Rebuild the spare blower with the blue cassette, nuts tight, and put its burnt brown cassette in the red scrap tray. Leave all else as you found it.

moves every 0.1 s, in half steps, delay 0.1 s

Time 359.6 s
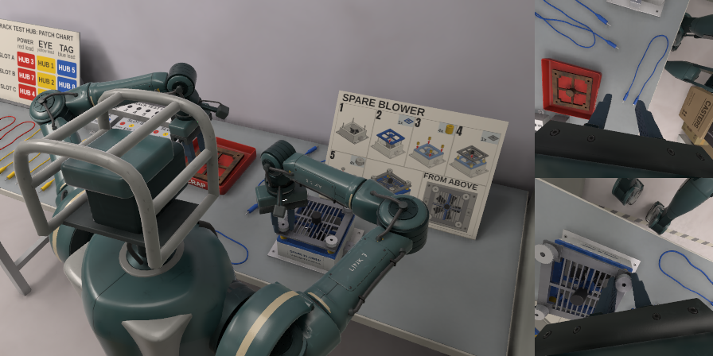C541 R495717451500600500400500502026e547659397 L443688487500600500456500410042e369645482

R503500500500606500500e500486497
R503500500500604500500
R503500500500604500500
R503500500498604501500
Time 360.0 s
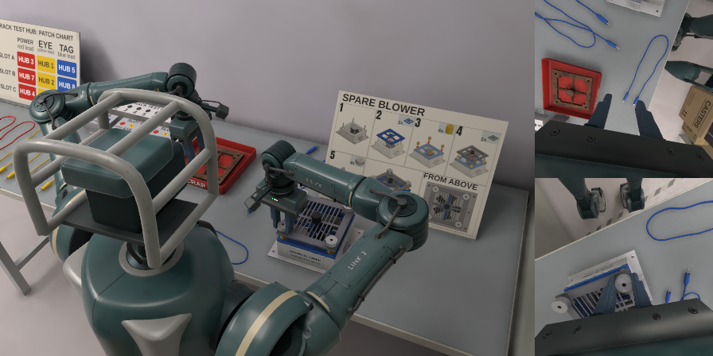C541 R495717451500600500431500572026e547657397 L443688487500600500456500410042e369645482

R503502500498606501500
R503502500500606500500
R500502500500604500500e497484500
R500502500498602501500
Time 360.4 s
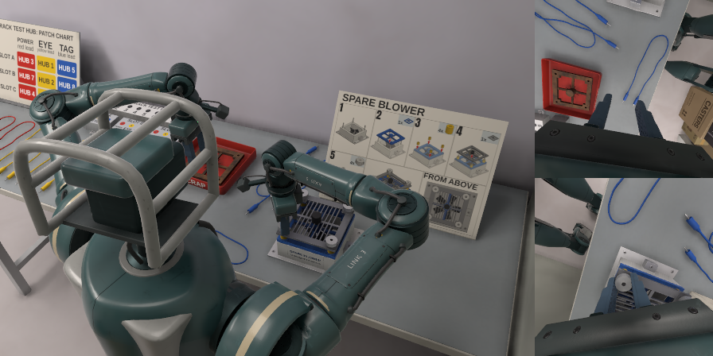C541 R495717451500600500504500600025e546655397 L443688487500600500456500410042e369645482

R500502500498602501500
R500502500498602501500
R500502500498602501500
R500502500498604501500
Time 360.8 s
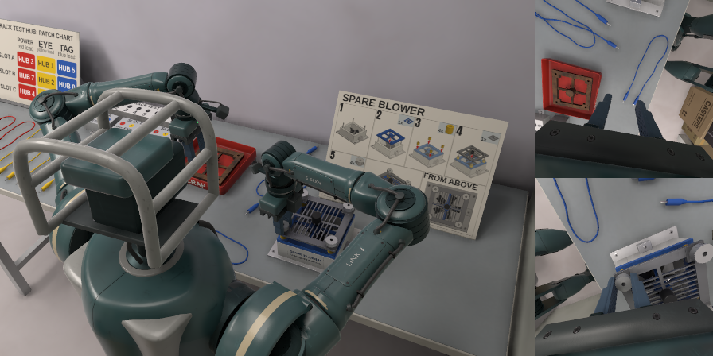C541 R495717451500600500573500569025e546652397 L443688487500600500456500410042e369645482

R500502500498604501500
R501502502498602501500
R501502502498602501500e494482499
R503502500498604501500
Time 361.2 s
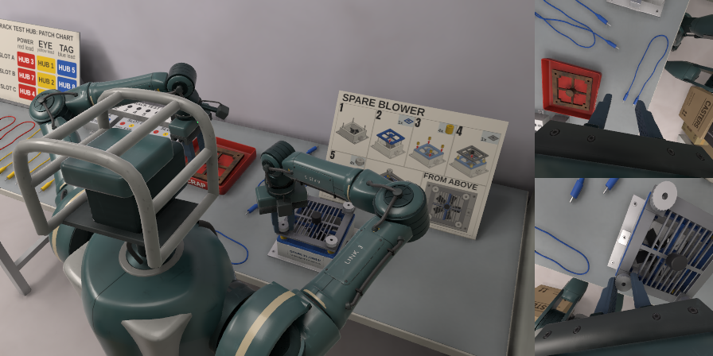C541 R495717451500600500600500497025e545649397 L443688487500600500456500410042e369645482

R503502500498604501500
R503502500498602501500
R503502500500602500500
R503502500500602500500
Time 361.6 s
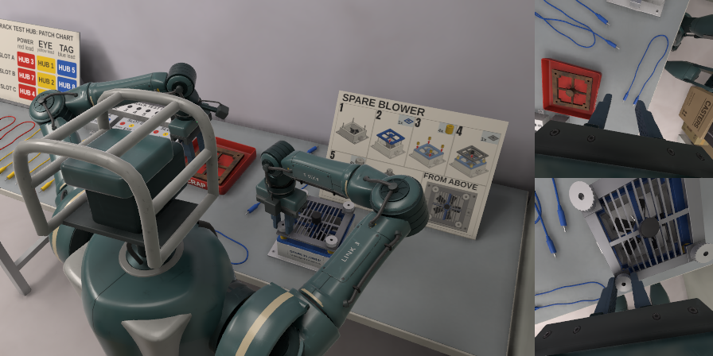C541 R495717451500600500568500427025e544646397 L443688487500600500456500410042e369645482

R503502500498602501500
R503502500498604501500
R503502500498596501511
R504502499500562500500
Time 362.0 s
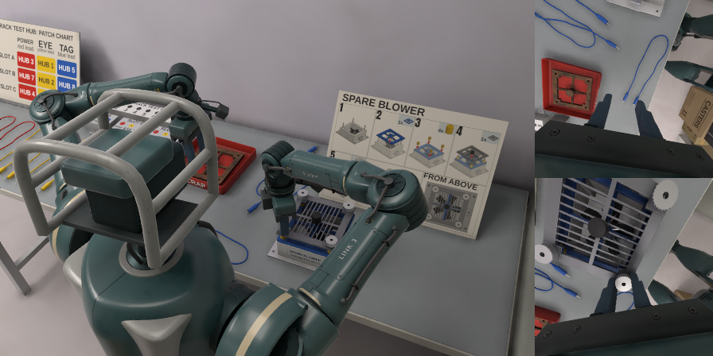C541 R495717451500600500497500400025e543643396 L443688487500600500456500410042e369645482

R502502499500520500500
R499500498500464500500
R498498501500418500500
R500498500500400500500e504512502
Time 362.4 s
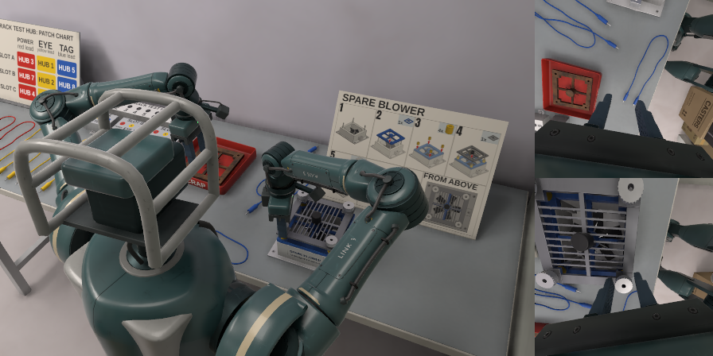C541 R495717451500600500500500400036e543644396 L443688487500600500456500410042e369645482

R500500500502398499500
R500500500502398499500
R500500500500398500500
R501500502500396500500
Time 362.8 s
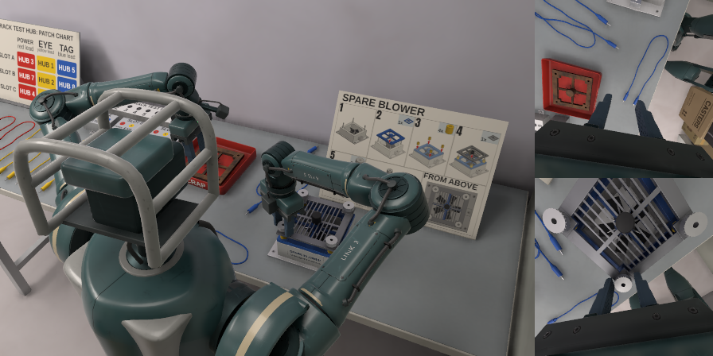C541 R495717451500600500570500429036e545647396 L443688487500600500456500410042e369645482

R500500500502396499500
R500500500502398499500
R500500500500398500500
R498500501500398500500e503510500
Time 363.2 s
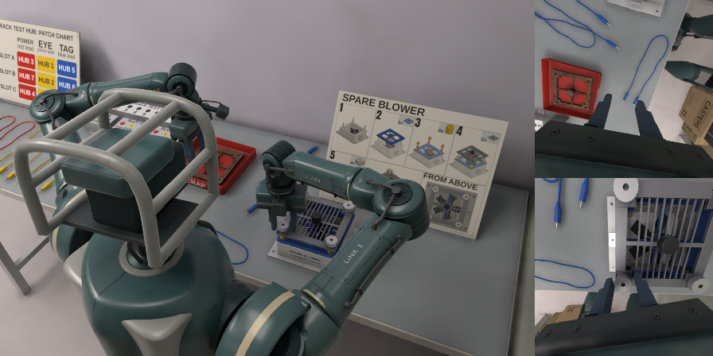C541 R495717451500600500600500499036e546651397 L443688487500600500456500410042e369645482

R500500500502396499500
R500500500502398499500
R500500500500398500500
R500500500500398500500
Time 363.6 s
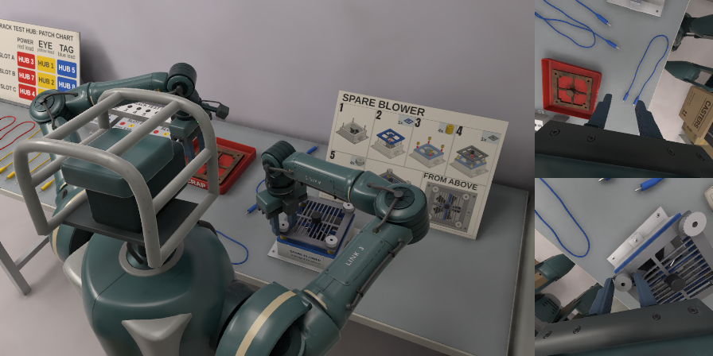C541 R495717451500600500571500570036e546654397 L443688487500600500456500410042e369645482

R500502500500396500500e503504498
R500500500501398502500
R500498500502398499500
R500500500502398499500
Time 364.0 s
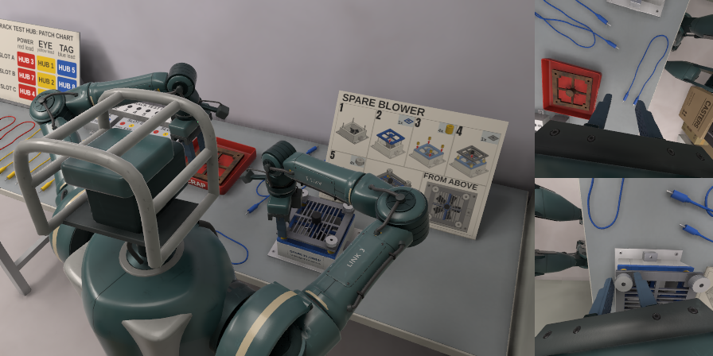C541 R495717451500600500501500600036e547655397 L443688487500600500456500410042e369645482

R500502500500396500500
R500500500500398500500
R500500500502398499500
R500500500502398499500
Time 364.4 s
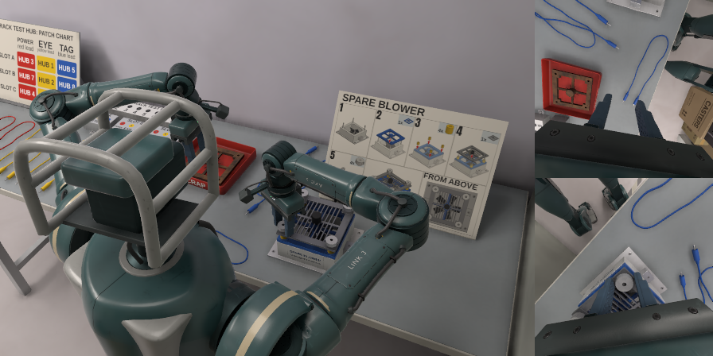C541 R495717451500600500430500571036e547658397 L443688487500600500456500410042e369645482

R500500500500398500500
R500500500500398500500e500500500
R500500500502398499500
R500500500502398499500
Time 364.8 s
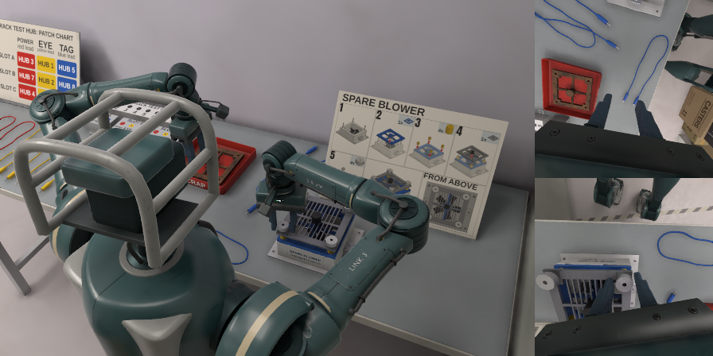C541 R495717451500600500400500501036e547659397 L443688487500600500456500410042e369645482

R500500500500404500485
R500500500500438500500
R500500500500474500500
hold
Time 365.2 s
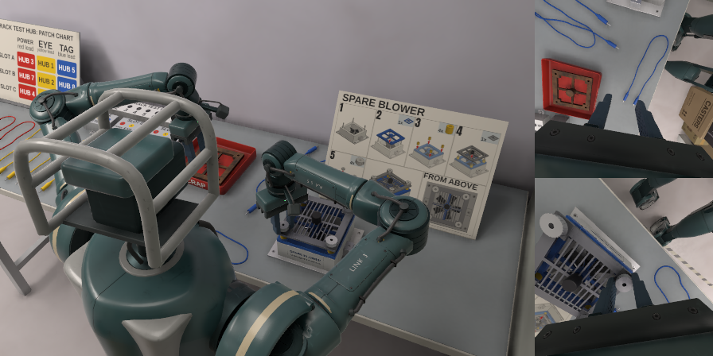C541 R495717451500600500416500446026e547660397 L443688487500600500456500410042e369645482

hold
R503500500500500500493
R503500500500500500504
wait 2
R503500500500544500500
R503500500500588500500
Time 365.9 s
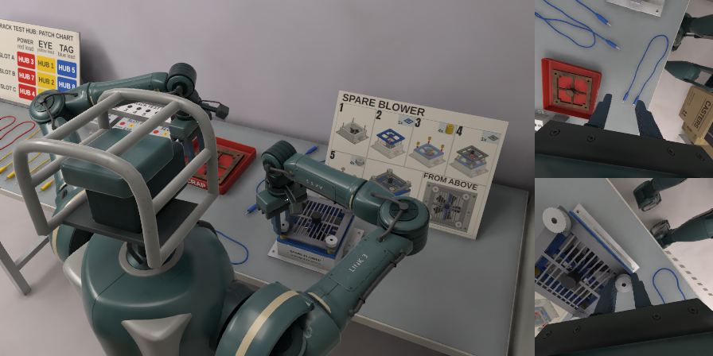C541 R495717451500600500417500445026e547660397 L443688487500600500456500410042e369645482

R503500500499602498500
R503500500498604501500
R503500500498606501500
R503500500500606500500e500486497
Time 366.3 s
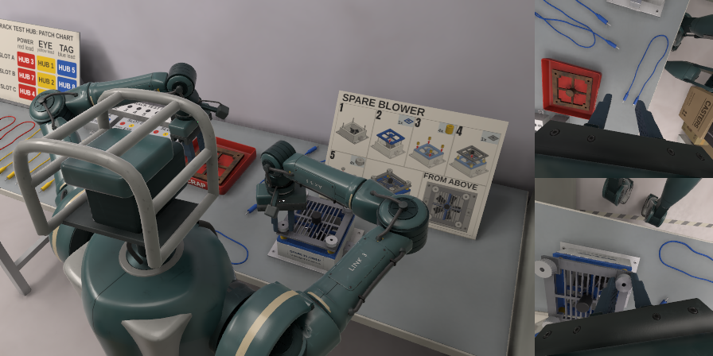C541 R495717451500600500402500522025e547659397 L443688487500600500456500410042e369645482

R502500499500604500500
R502500499498604501504
R502500499498606501500
R502500499498606501500
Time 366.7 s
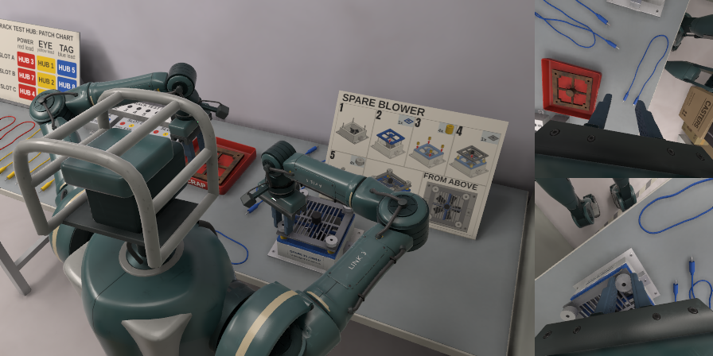C541 R495717451500600500447500585025e547657397 L443688487500600500456500410042e369645482

R502500499497604500500
R502500499498604501500
R502502499498604501500e497484500
R502502499498604501500
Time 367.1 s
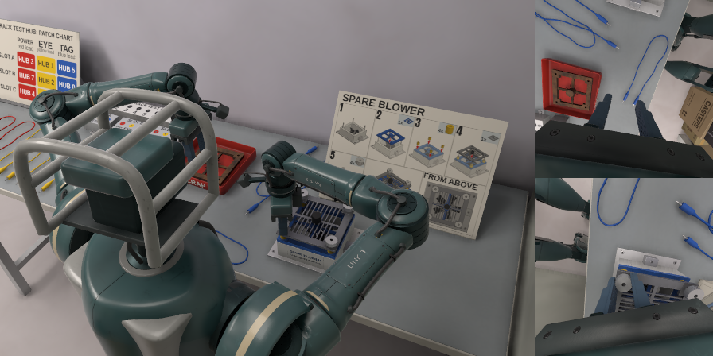C541 R495717451500600500523500597025e547655397 L443688487500600500456500410042e369645482

R502502499498604501500
R502502499497604500500
R502502499498604501500
R502502499498602501500
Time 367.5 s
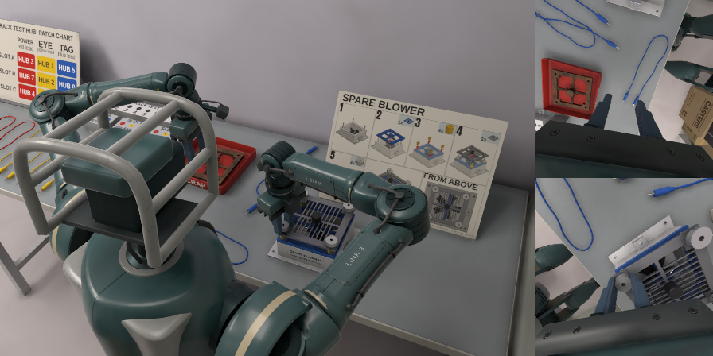C541 R495717451500600501585500553025e546652397 L443688487500600500456500410042e369645482

R502502499498604501500
R502502499498604501500
R502502499498604501500e494482499
R502502499498604501500
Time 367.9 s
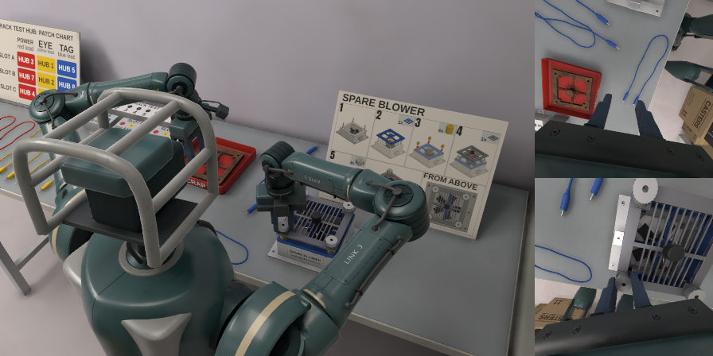C541 R495717451500600501597500477025e545649397 L443688487500600500456500410042e369645482

R502502499498602501500
R502502499498604501500
R502502499498604501500
R502502499498604501500
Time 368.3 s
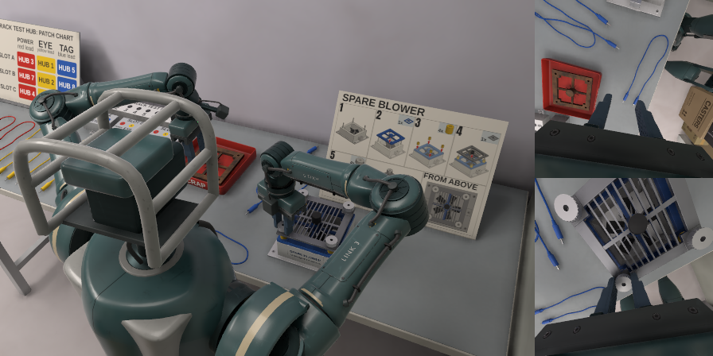C541 R495717451501600501553500415025e544646397 L443688487500600500456500410042e369645482

R502502499498604501500
R502502499498596501511e492480499
R502502499498564501500
R500500500500520500500
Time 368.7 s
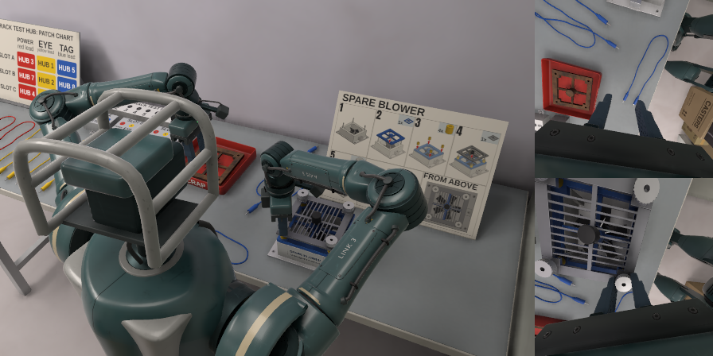C541 R495717451501600500483500401034e542642396 L443688487500600500456500410042e369645482

R500500500500464500500
R500500500500418500500
R500500500500400500500
R500500500501398502500
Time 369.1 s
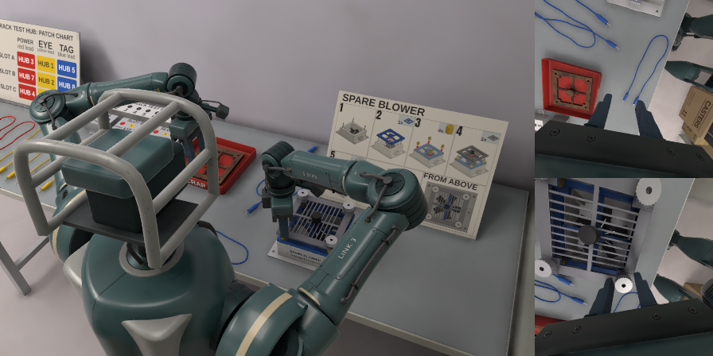C541 R495717451500600500519500402036e544645397 L443688487500600500456500410042e369645482

R500500500500398500500
R500500500502398499500
R498500501502398499500e504508499
R500500500500398500500
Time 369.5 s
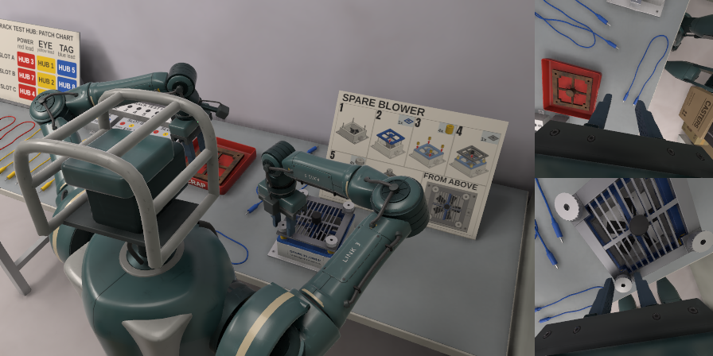C541 R495717451500600500583500444036e545649397 L443688487500600500456500410042e369645482

R500500500500398500500
R500500500500398500500
R500500500503396500500
R500500500503398500500
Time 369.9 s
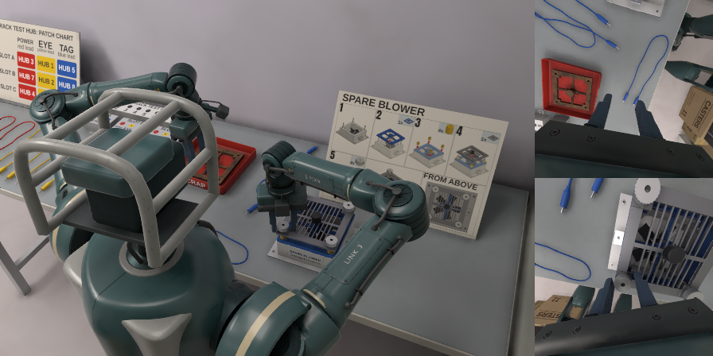C541 R495717451500600500598500519036e546652397 L443688487500600500456500410042e369645482

R500500500500398500500
R500500500500398500500
R500502500502398499500e502502499
R500500500502398499500
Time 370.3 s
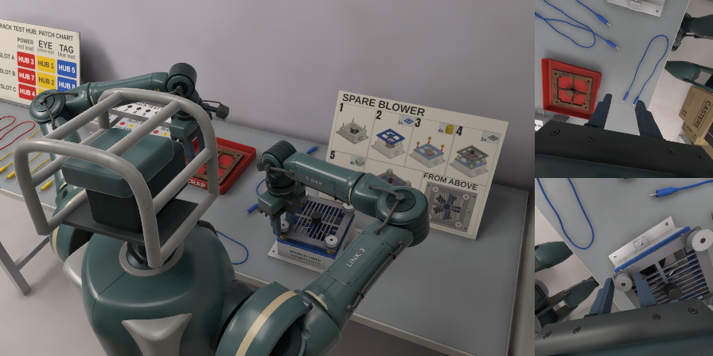C541 R495718451500600500556500583036e546654397 L443688487500600500456500410042e369645482

R500498500502398499500
R500500500500398500500
R500500500500398500500
R500500500502396499500
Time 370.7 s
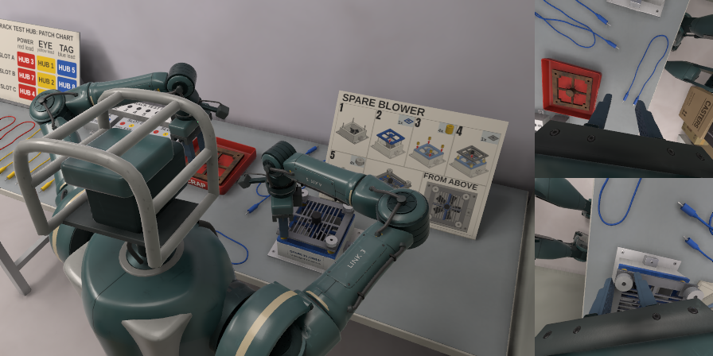C541 R495717451500600500481500598036e547657397 L443688487500600500456500410042e369645482

R500500500502398499500
R500500500500398500500
R500500500500398500500
R500500500502396499500e500502500
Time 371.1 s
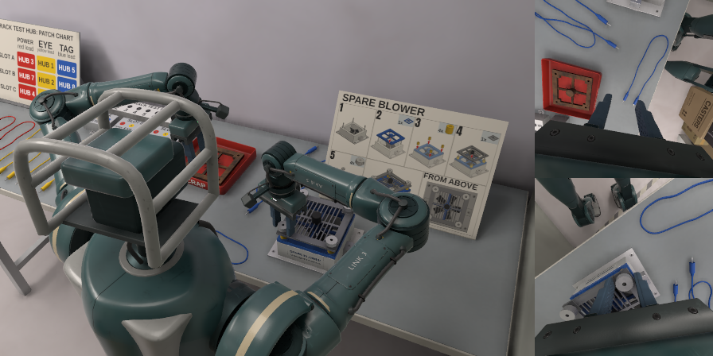C541 R495717451500600500417500556036e547659397 L443688487500600500456500410042e369645482

R500500500502398499500
R500500500500398500500
R500500500500398500500
R500500500502404499479
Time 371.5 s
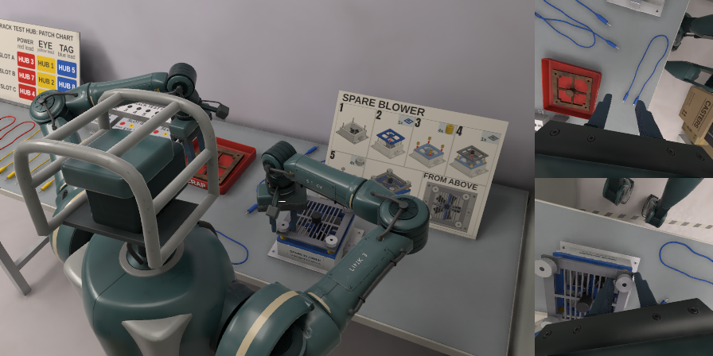C541 R495717451500600500402500481036e547660397 L443688487500600500456500410042e369645482

R500500500502436499500
R500500500500474500500
hold
hold
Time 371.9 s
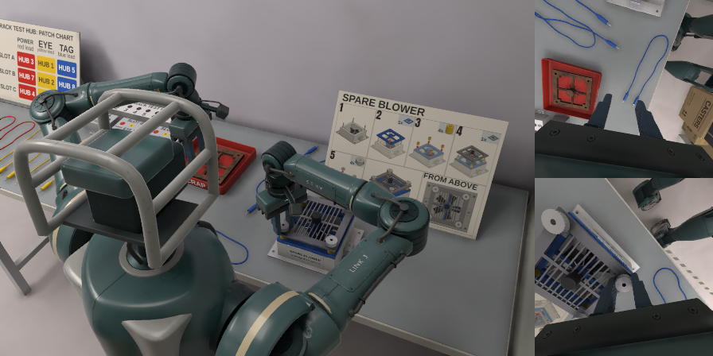C541 R495717451500600500417500445026e547661397 L443688487500600500456500410042e369645482

hold
hold
R501500502500544500500
R501500502500588500500
R501500502498602501500e497488502
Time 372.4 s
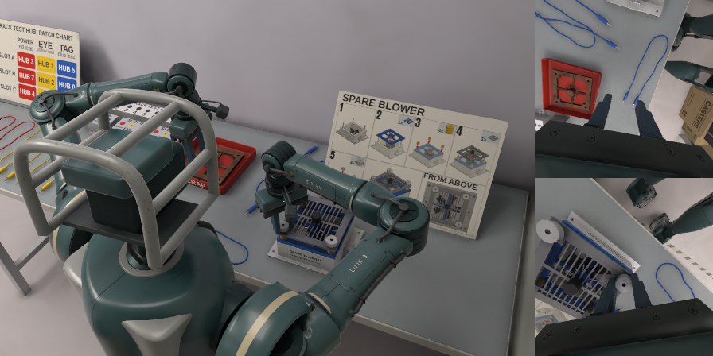C541 R495717451500600500403500474026e547660397 L443688487500600500456500410042e369645482

R503500500498602501500
R503500500498604501500
R503500500500604500500
R503500500500606500500
